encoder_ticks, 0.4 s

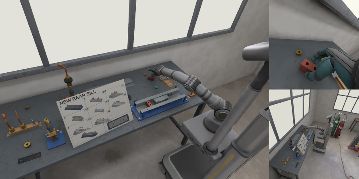R joints -41 58 -42 67 7 32 77, 681 128 34, 29 24 -93, 65 -76 0, 40, tips 13 13 104, 20 66 105, 5 66 105. Torso joints 455. Base. Camera -279 871 960, 63 -38 -67, -46 -88 7
1581,2707,1571,2809,2131,2411,2929,40,13,13,104,20,66,105,5,66,105,455,0,0,2048

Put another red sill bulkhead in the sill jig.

1581,2707,1571,2809,2132,2411,2929,29,13,19,104,20,59,105,5,60,105,455,0,0,2048
